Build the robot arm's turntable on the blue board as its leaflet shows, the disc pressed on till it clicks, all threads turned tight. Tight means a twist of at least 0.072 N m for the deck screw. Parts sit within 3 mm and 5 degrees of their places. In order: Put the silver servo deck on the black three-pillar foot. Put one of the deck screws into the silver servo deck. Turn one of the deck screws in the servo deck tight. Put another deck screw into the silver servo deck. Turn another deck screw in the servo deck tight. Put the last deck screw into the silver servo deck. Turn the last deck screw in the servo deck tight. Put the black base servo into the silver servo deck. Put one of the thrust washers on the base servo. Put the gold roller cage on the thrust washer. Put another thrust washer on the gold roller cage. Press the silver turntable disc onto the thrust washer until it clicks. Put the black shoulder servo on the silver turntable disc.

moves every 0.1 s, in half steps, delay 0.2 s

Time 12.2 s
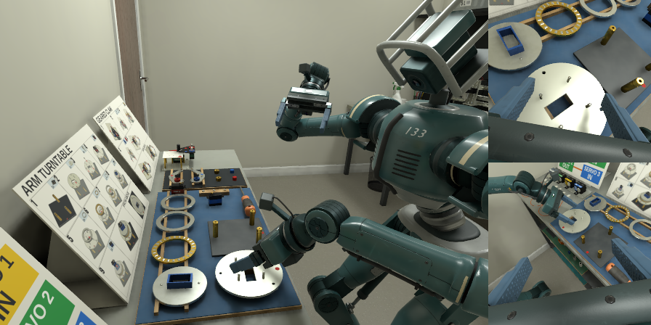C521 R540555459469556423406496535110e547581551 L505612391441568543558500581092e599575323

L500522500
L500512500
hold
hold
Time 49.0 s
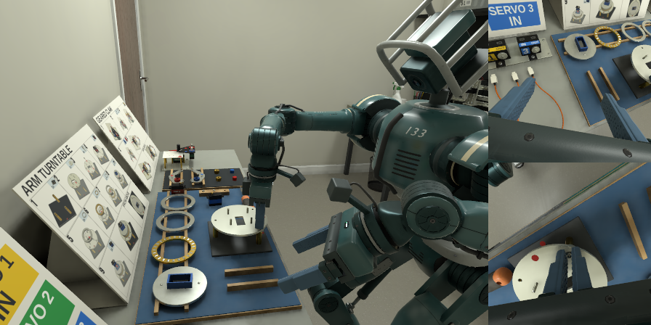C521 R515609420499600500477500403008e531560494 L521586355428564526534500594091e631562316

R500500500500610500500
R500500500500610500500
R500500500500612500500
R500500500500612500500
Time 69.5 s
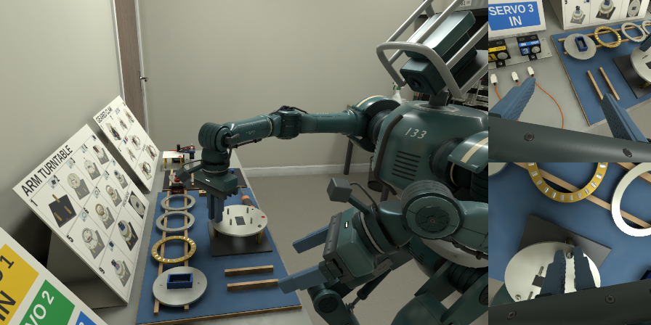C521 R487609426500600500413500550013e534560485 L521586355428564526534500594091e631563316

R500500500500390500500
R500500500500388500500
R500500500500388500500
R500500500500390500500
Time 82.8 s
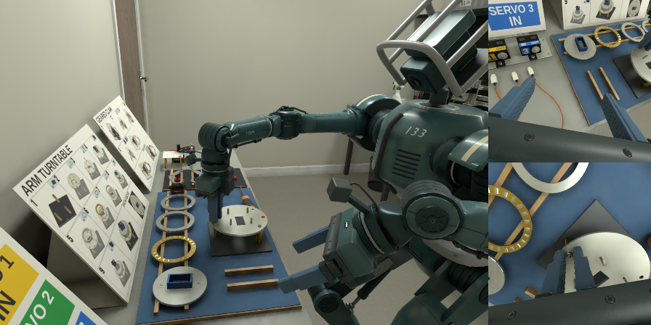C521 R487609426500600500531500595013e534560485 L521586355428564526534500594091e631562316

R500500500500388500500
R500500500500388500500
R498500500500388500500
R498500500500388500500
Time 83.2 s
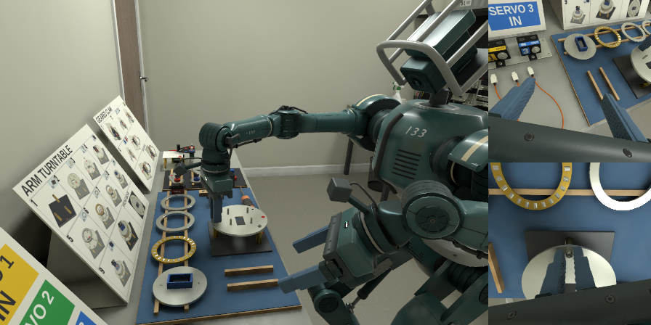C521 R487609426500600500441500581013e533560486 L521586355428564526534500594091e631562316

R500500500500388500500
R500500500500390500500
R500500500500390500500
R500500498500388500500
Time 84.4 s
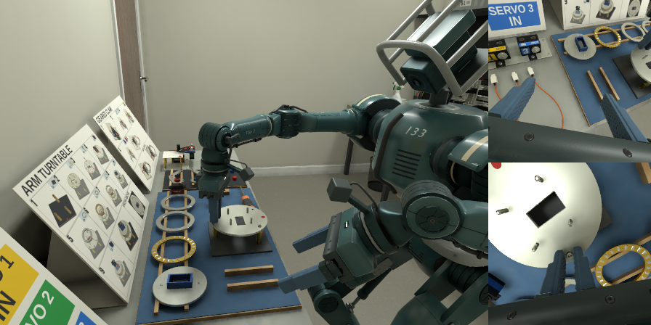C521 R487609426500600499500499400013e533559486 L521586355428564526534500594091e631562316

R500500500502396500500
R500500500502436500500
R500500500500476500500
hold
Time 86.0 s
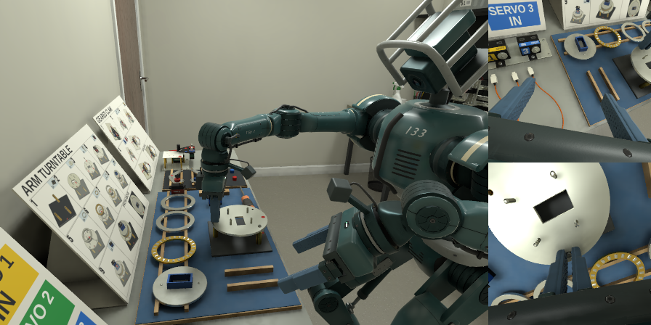C521 R487609426500600500485500401008e534559485 L521586355428564526534500594091e631562316

R500500500500612500500
R500500500500610500500
R500500500500612500500
R500500500500612500500
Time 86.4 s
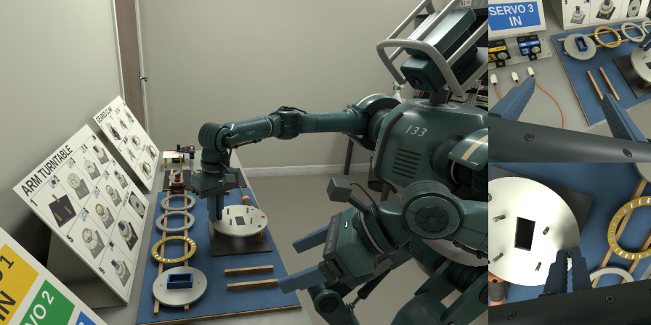C521 R487609426500600500417500445008e534560485 L521586355428564526534500594091e631562316

R500500500500612500500
R500500500500612500500
R500500500500612500500
R500500500500610500500
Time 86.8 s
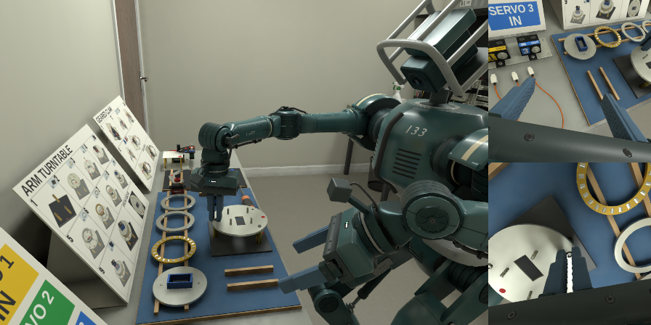C521 R487609426500600500406500535008e534560485 L521586355428564526534500594091e631562316

R500500500500610500500
R500500500500612500500
R500500500500612500500
R500500500500612500500
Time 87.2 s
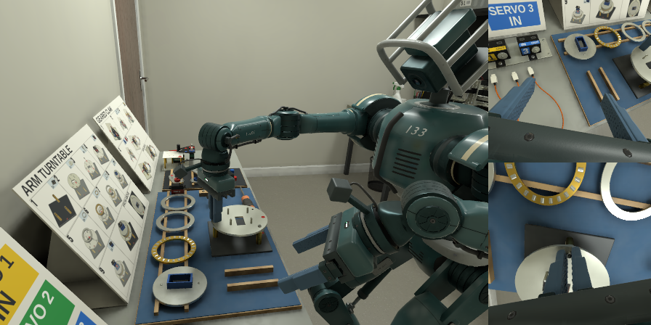C521 R487609426500600500453500588008e534561485 L521586355428564526534500594091e631562316

R500500500500612500500
R500500500500612500500
R500500500500612500500
R500500500500612500500
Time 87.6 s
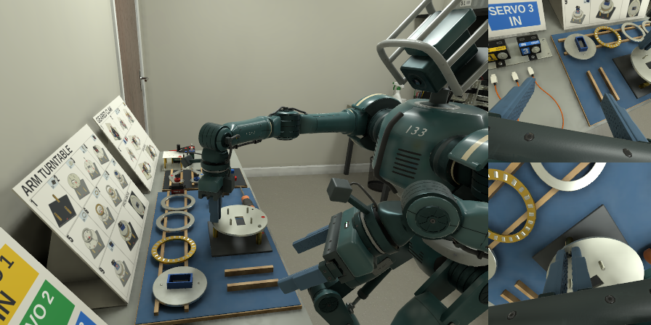C521 R487609426500600500544500590008e534561485 L521586355428564526534500594091e631562316

R500500500500612500500
R500500500500612500500
R500500500500612500500
R500500500500612500500
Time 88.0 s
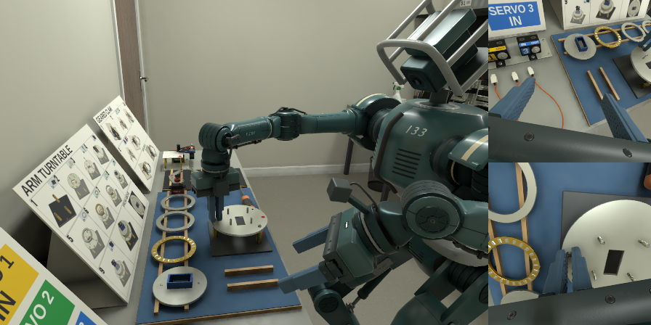C521 R487609426500600500596500527008e534561485 L521586355428564526534500594091e631562316

R500500500500604500510
R500500500500564500505
R500500500500524500500
hold
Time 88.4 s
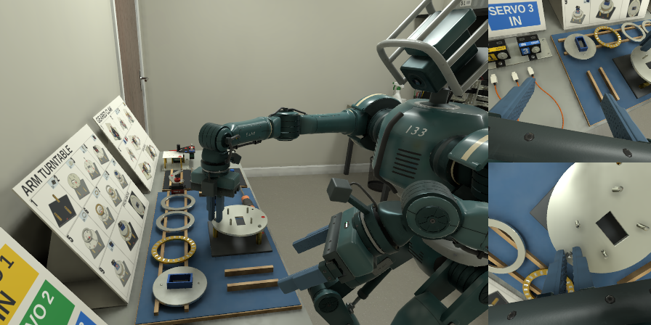C521 R487609426499600500591500459013e534561485 L521586355428564526534500594091e631562316

hold
hold
R500500500500452500500
R500500500500406500500
R500498500500390500500
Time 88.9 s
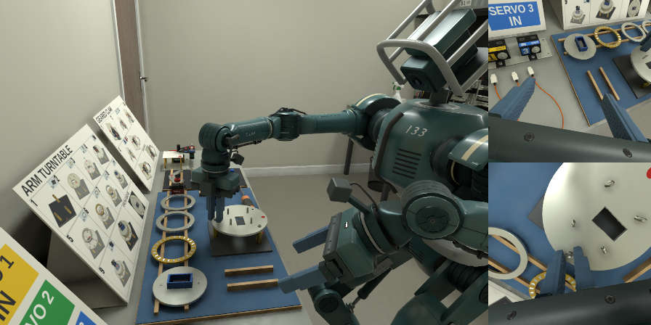C521 R487609426500600500591500458013e534561485 L521586355428564526534500594091e631562316

R500498500500388500500
R500500500500390500500
R500500502500388500500
R500500500500390500500
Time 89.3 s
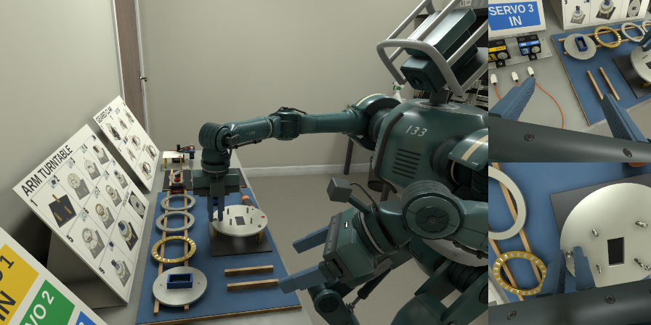C521 R487608426500600500595500532013e534561485 L521586355428564526534500594091e631562316

R500500500500390500500
R500500500500388500500
R500500500500388500500
R500500500500388500500
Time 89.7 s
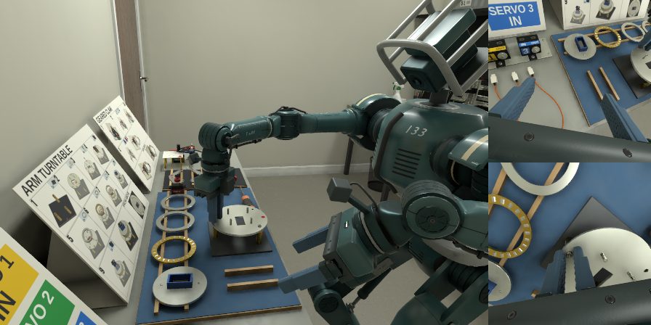C521 R487609426500600500541500591013e534560485 L521586355428564526534500594091e631562316

R500500500500388500500
R500500500500388500500
R500500500500388500500
R500500500500388500500
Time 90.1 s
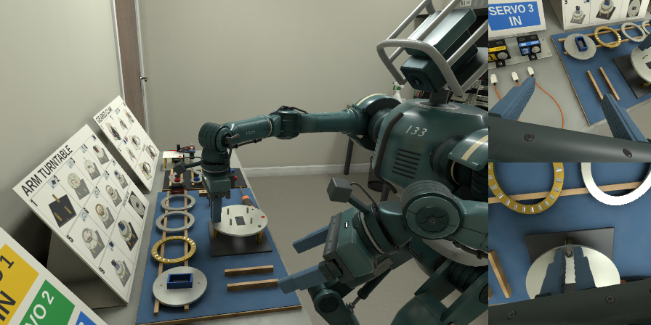C521 R487608426500600500450500586013e534560485 L521586355428564526534500594091e631562316

R500500500500388500500
R500500500500390500500
R500500500500390500500
R500500500500388500500
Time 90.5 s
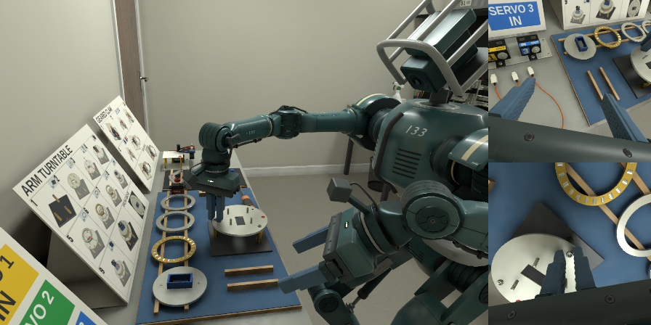C521 R487609426500600500405499530013e534560485 L521586355428564526534500594091e631562316

R500500500500388500500
R500500500500388500500
R500500500500388500500
R500500500500388500500
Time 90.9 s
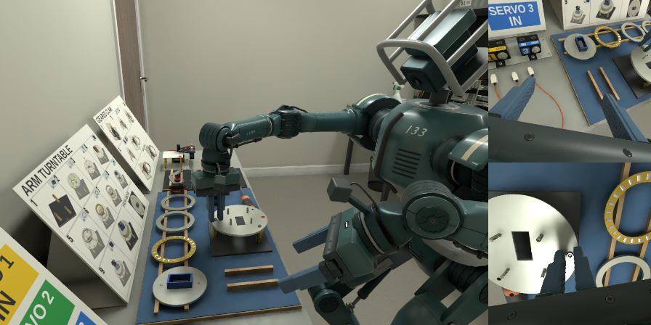C521 R487609426499600500413499450013e533559486 L521586355428564526534500594091e631562316

R500500500500388500500
R500500500500390500500
R500500500500388500500
R500500500500388500500
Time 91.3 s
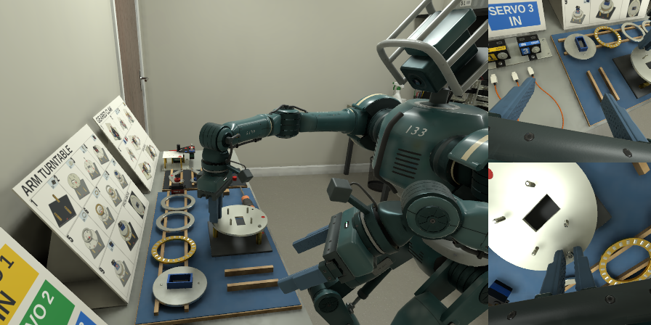C521 R487609426499600500490499401013e533559486 L521586355428564526534500594091e631562316

R500500500500396500500
R500500500500436500500
R500500500500476500500
hold
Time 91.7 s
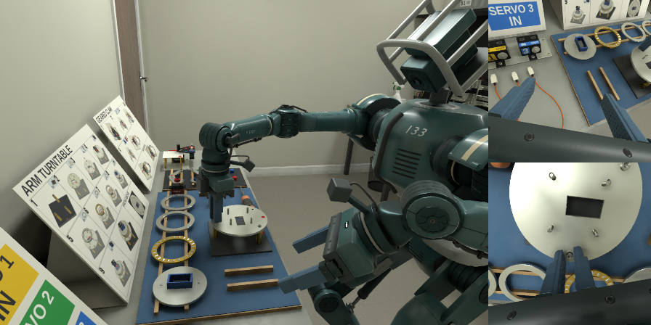C521 R487609426500600499557500418013e533559486 L521586355428564526534500594091e631562316

R500500500502500500487
hold
R500500500500502500500
hold
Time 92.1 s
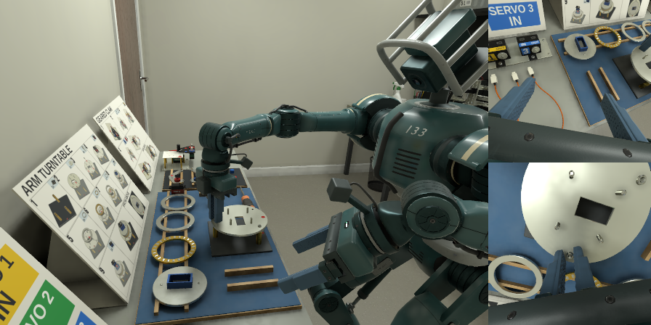C521 R487609426500600500565500424012e533559486 L521586355428564526534500594091e631562316

R500500500500508500500
R500500500500546500500
R500500500500588500500
R500500500500608500500
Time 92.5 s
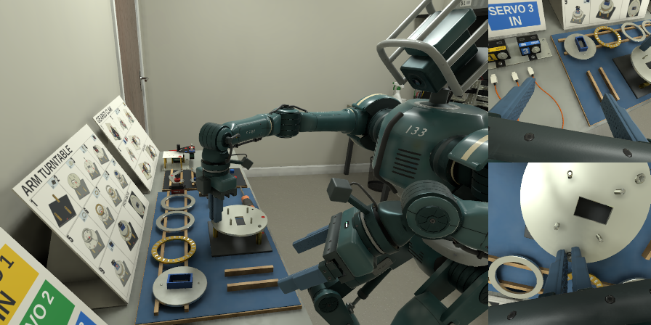C521 R487609426500600500563500423007e533559486 L521586355428564526534500594091e631562316

R498500500500612500500
R498500500500612500500
R500500500500612500500
R500500500500610502500e498508501
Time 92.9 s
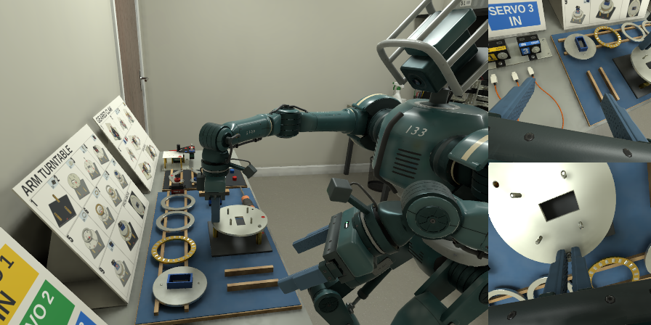C521 R487609426500600500495500400007e533559485 L521586355428564526534500594091e631562316

R500500500500610502500
R500500502498612500500
R500500502498612500500
R500500502500612500500
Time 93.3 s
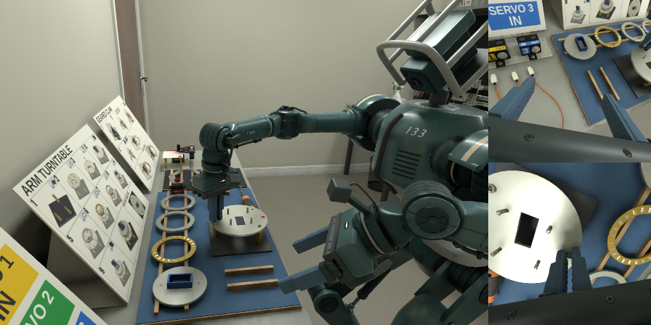C521 R487609426499600500417499445007e533560486 L521586355428564526534500594091e631562316

R500500502500612500500
R500500500500612500500
R500500500500610498500
R500500500500612498500
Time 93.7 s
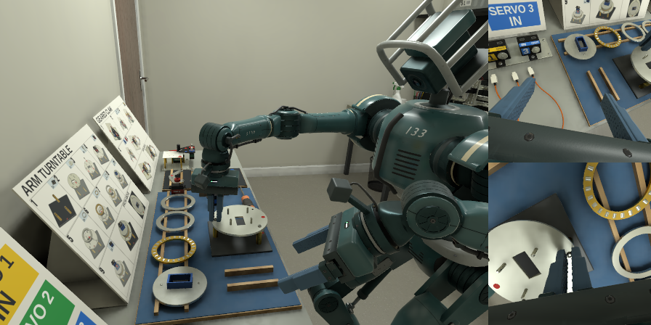C521 R487609426499600500403499525007e533560486 L521586355428564526534500594091e631562316

R500500500500614500500
R500500500500612500500
R500500500500612500500
R500500500500612500500
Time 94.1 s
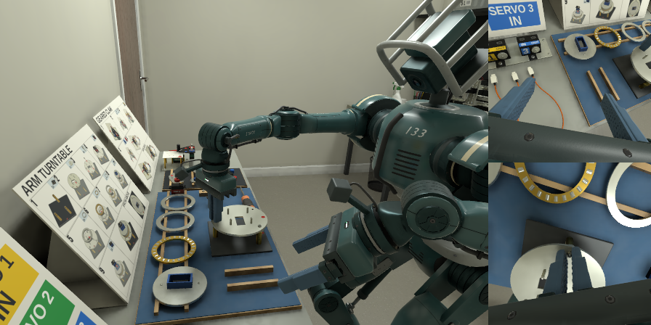C521 R487609426500600500444500583008e534560485 L521586355428564526534500594091e631562316

R500500500500610500500
R500500500500596500500
R500500500500578500500
R500500500500558500500
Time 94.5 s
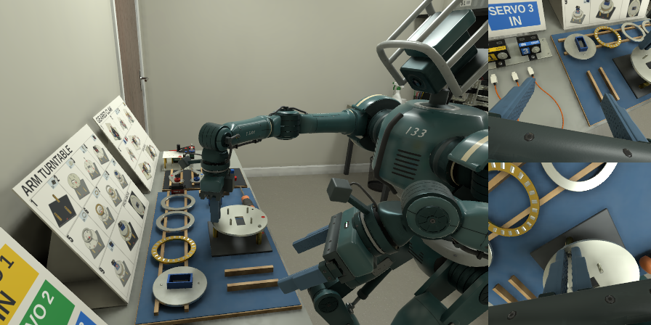C521 R487609426500600500532500595007e533560485 L521586355428564526534500594091e631562316

R500500500500540500500
R500500500500528500500
R500500500500518500500
R500500500500510500500
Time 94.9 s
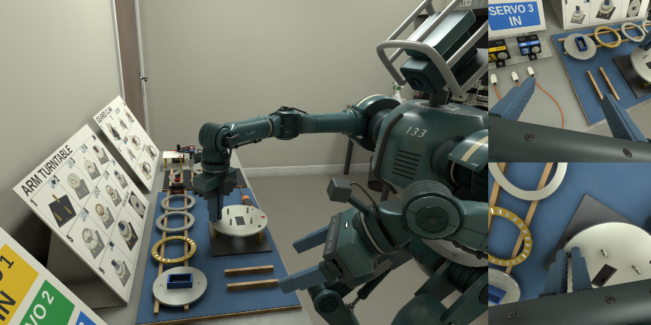C521 R487609426500600500564501577008e533561485 L521586355428564526534500594091e631562316

hold
hold
R500500500500508500500
R500500500500514500500
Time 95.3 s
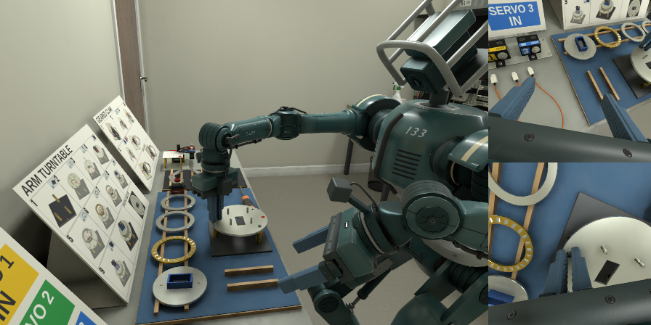C521 R487609426500600500571501571007e533561485 L521586355428564526534500594091e631562316

R500500500500510500500
hold
hold
R500500500500508500500
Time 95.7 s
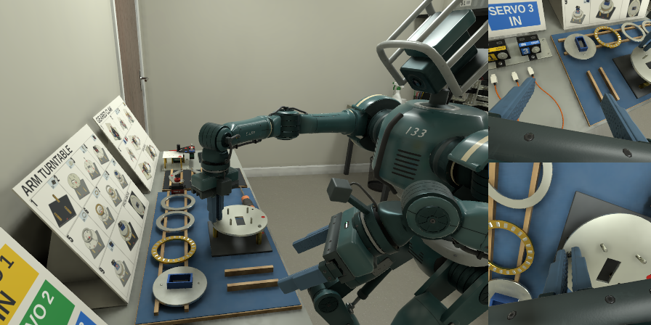C521 R487609426500600500575500566008e534561485 L521586355428564526534500594091e631562316

R500500500500514500500
R500500500500512500500
hold
hold
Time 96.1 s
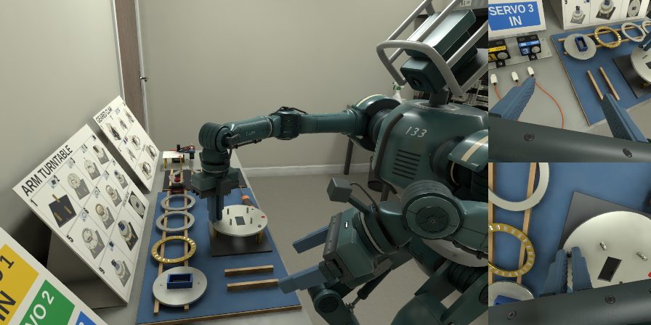C521 R487609426500600500579500561008e534561485 L521586355428564526534500594091e631562316

R500500500500508500500
R500500500500514500500
R500500500500510500500
hold
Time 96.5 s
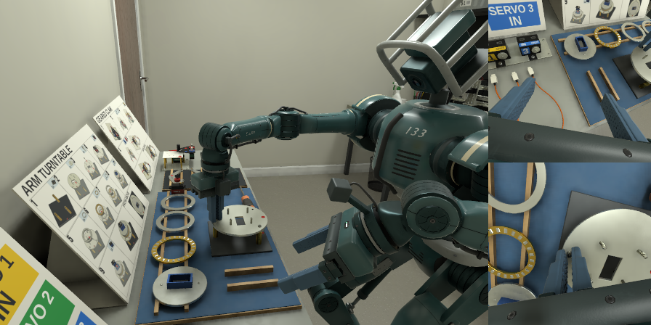C521 R487609426500600500581500559008e534561485 L521586355428564526534500594091e631562316

R500500500500502500500
hold
R500500500500500500510
R500500500500500500505
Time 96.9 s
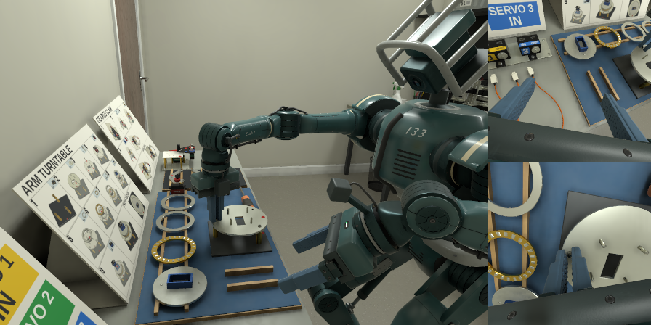C521 R487609426500600500584500555008e534561485 L521586355428564526534500594091e631562316

hold
hold
R500498500
R499492504500498500500
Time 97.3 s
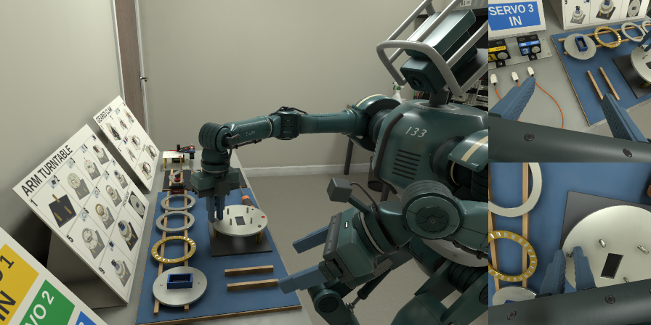C521 R487609426500600500584500555013e534561485 L521586355428564526534500594091e631562316

R498486508500492500500
R494484523500476500500
R490486541500458500504
R485492560500440500500
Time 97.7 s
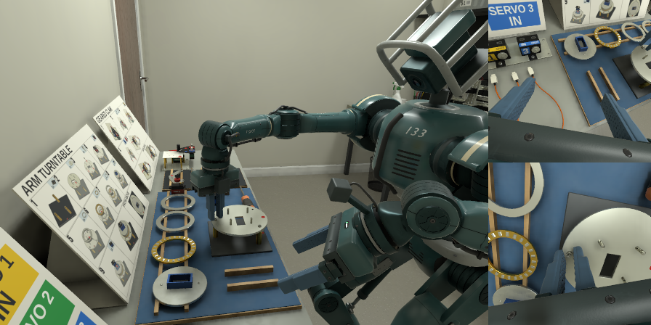C521 R487607427500600500581501559013e533559487 L521586355428564526534500594091e631562316

R482498570500426500500
R481502576500420500500
R480502577500418498500
R480500577500420498500
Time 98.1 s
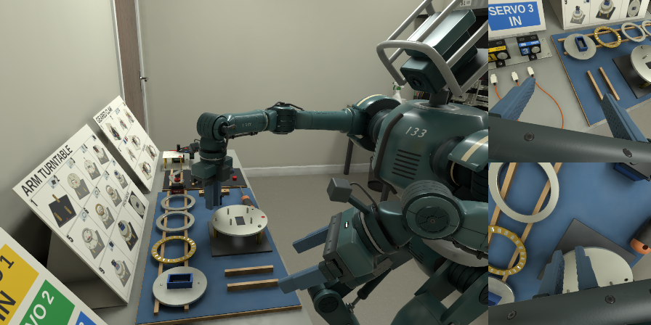C521 R483605440499600500545501589017e531559501 L521586355428564526534500594091e631562316

R480500577500420500500
R480500579500418500500
R480502579500416500500
R480506577500418500500
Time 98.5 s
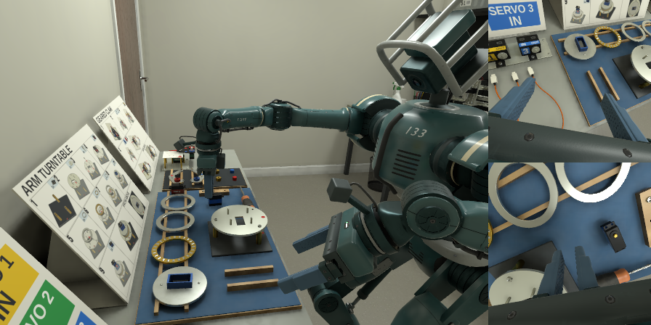C521 R478605457500600500486500599017e531560513 L521586355428564526534500594091e631562316

R481512576500420500500
R479524575500420500500
R481536574500422500500
R484542562500434500500
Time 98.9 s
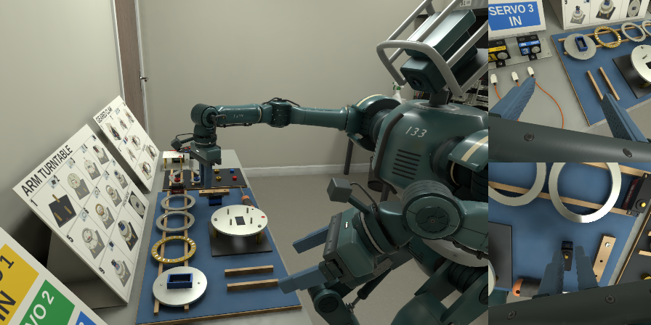C521 R474607472500600500437500578017e532560521 L521586355428564526534500594091e631562316

R488536546500450500500
R494520525502472500500
hold
R500500500
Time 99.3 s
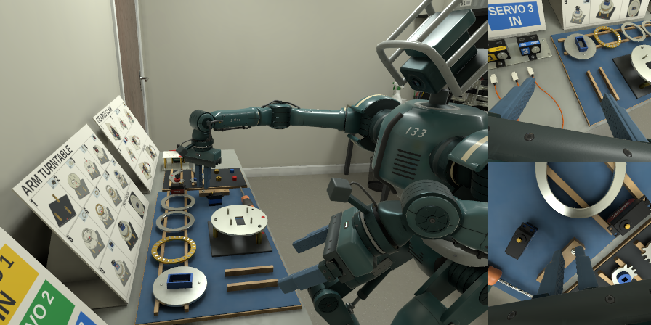C521 R470615486500600500407500537017e534564528 L521586355428564526534500594091e631562316

hold
R500502500
R500510498
R502518499
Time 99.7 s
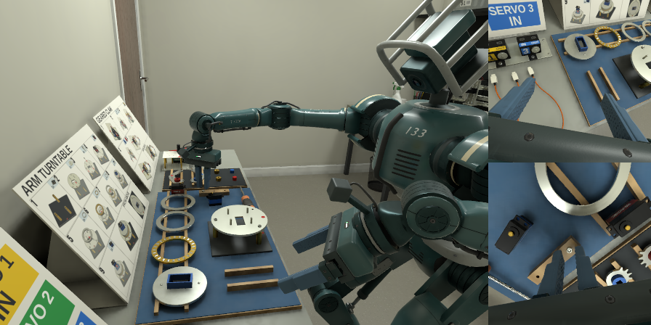C521 R470615486500600500406500535017e534564528 L521586355428564526534500594091e631562316

R502518499
R500512500
R500506500
R500502500500500500483
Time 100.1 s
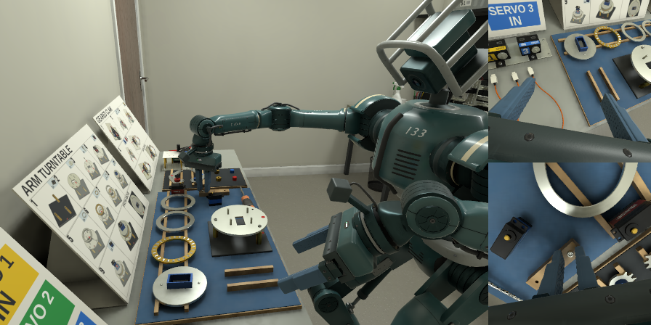C521 R471619486500600500406500535017e534566528 L521586355428564526534500594091e631562316

hold
hold
hold
hold
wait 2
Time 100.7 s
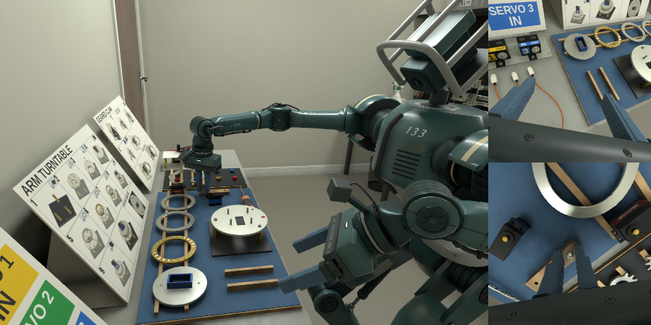C521 R471619486500600500406500535009e534566528 L521586355428564526534500594091e631562316

hold
R500498500
R500486500500494500500
R498468500500486500500
R500444500500468500500
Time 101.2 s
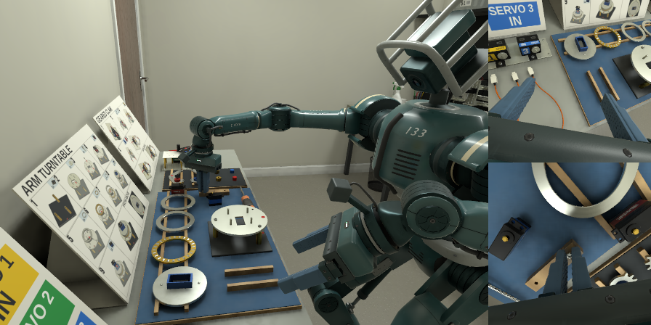C521 R471619486500600500406500535008e534565528 L521586355428564526534500594091e631562316

R500426498500448500500
R506426491500430500500
R515438481500420500500
R527458468500416500500
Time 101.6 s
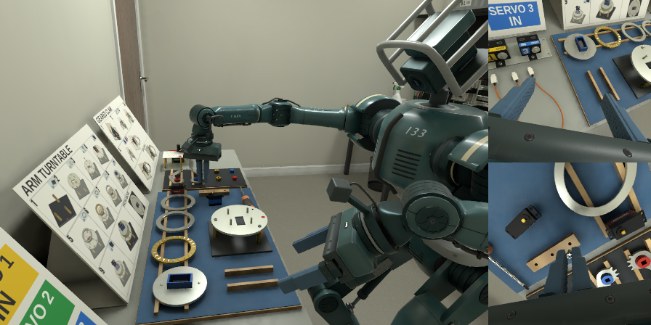C521 R471608486499600500401499512008e533560528 L521586355428564526534500594091e631562316

R538478458500416498500
R543494451500416498500
R547500446499414498500
R547502446498416500500
